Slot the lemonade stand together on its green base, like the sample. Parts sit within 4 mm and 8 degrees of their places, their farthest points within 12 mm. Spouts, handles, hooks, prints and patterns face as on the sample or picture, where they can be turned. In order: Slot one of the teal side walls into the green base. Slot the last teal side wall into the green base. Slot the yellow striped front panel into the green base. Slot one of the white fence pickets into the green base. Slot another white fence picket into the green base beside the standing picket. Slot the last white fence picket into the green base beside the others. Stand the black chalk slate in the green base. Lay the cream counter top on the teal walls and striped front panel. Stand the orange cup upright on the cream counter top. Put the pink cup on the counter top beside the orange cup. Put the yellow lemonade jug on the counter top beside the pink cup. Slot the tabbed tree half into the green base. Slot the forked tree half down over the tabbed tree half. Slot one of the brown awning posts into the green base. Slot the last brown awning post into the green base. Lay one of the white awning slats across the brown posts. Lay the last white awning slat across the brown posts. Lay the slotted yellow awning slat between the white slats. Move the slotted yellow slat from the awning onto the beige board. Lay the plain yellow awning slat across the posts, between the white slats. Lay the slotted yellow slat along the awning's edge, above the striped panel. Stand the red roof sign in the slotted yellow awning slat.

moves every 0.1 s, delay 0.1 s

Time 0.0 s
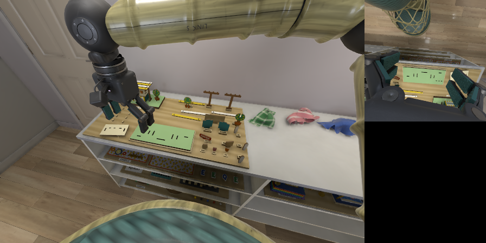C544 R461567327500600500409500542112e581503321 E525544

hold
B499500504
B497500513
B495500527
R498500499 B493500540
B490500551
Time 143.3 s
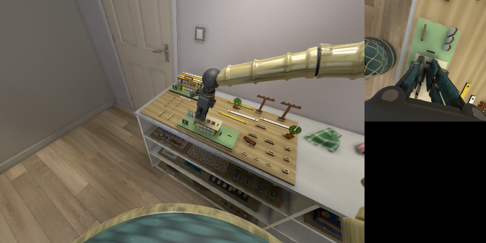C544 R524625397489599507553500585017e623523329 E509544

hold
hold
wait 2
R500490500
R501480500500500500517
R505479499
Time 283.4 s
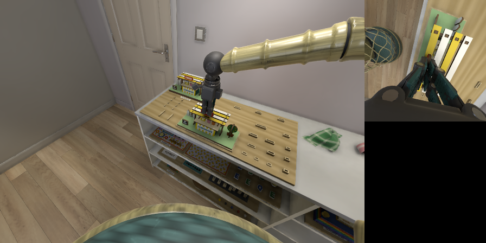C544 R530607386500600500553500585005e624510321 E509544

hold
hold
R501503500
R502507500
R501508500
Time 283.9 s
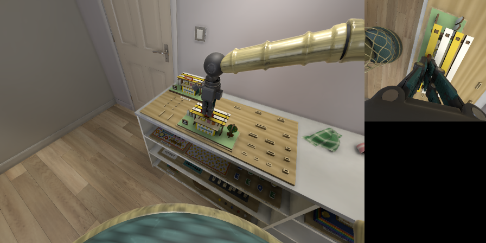C544 R530609386500600500553500585005e624511321 E509544

R499505500
R499502500
hold
R500500500
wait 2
R499502500
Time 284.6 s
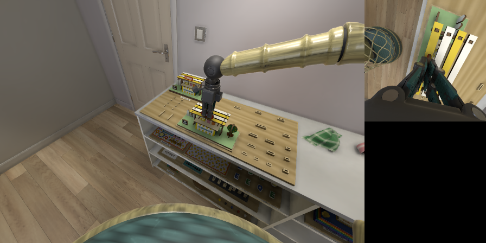C544 R530610386500600500553500585005e624512322 E509544

R499504499
R500503499500501499500
hold
R500502500
hold
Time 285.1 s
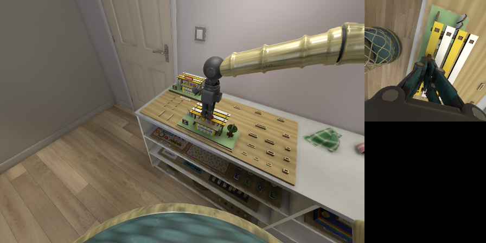C544 R530611386501600500554500584005e624512322 E509544

R500502500500500500511
R500501500
R500500500
hold
hold
hold
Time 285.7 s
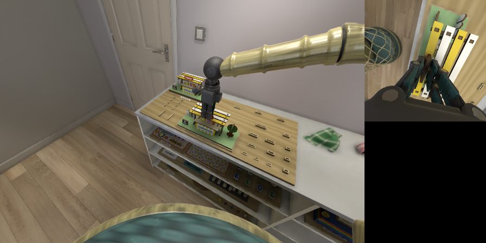C544 R530611386500600500554500584017e624512322 E509544

hold
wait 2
R500489500500500500540
R500476500500500500540
R498460500500500500540
R497452500499500500540
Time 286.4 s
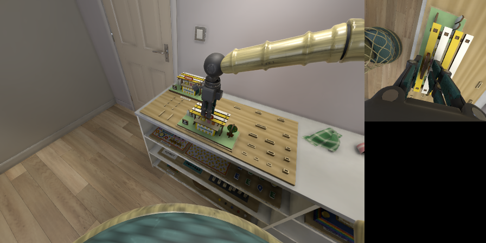C544 R530604386500600500554500584051e624508319 E509544

R495451502500500500540
R493456503500500500540
R489463504500500500518
R486473505
R483483508
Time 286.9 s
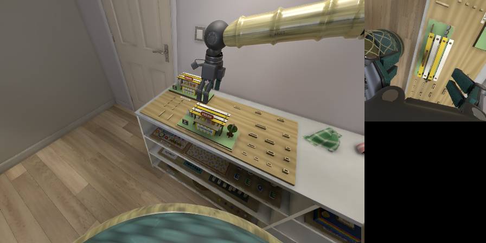C544 R526581387500600500554500584112e620500316 E509544

R479491510
R475498512
R473503512
R480506508
R489507504
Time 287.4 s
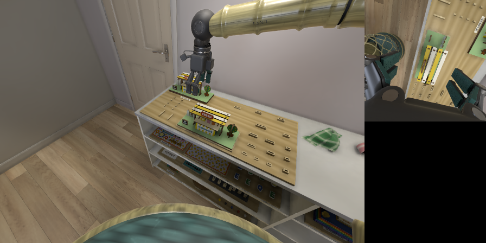C544 R515578393501600499554500584112e610499323 E509544

R496505501
hold
hold
hold
hold
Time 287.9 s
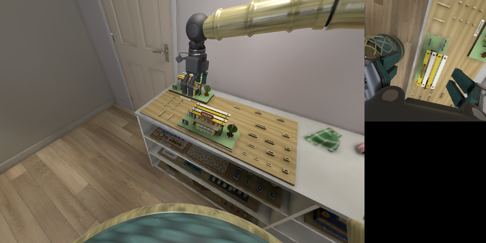C544 R513580393500600500554500584112e609500324 E509544

hold
R500500500
hold
hold
hold
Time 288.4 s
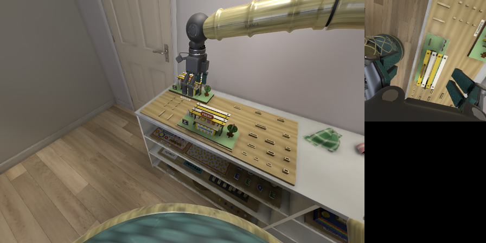C544 R513580393500600500554500584112e609500324 E509544

done
